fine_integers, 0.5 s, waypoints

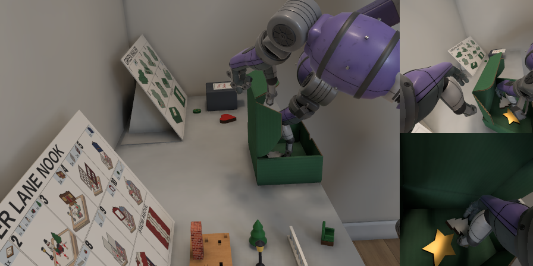R 532 -54 798, 2 -1 -100, 75 -66 2, 51, tips 15 13 124, 24 79 125, 6 79 125, -10 42 61. L 602 81 1014, -7 -32 -95, -66 72 -19, 62, tips 15 -8 124, 24 -85 125, 7 -85 125, -10 -40 67. Base. Camera 707 864 1273, 2 -92 -40, -100 1 -7
53249,-5448,79796,28519,12834,257,5068,1513,1303,12424,2385,7869,12526,640,7873,12508,-994,4170,6087,60177,8061,101366,10319,-27492,4089,6159,1494,-845,12398,2400,-8503,12525,672,-8504,12514,-997,-4031,6657,0,0,0

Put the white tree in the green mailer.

53249,-5448,79796,28511,12833,260,5525,1513,785,12423,2383,8191,12528,632,8185,12508,-994,4070,6587,60155,8077,101407,10320,-27492,4090,6172,1499,-840,12399,2395,-8520,12490,669,-8521,12517,-996,-4033,6683,-3,-22,-7
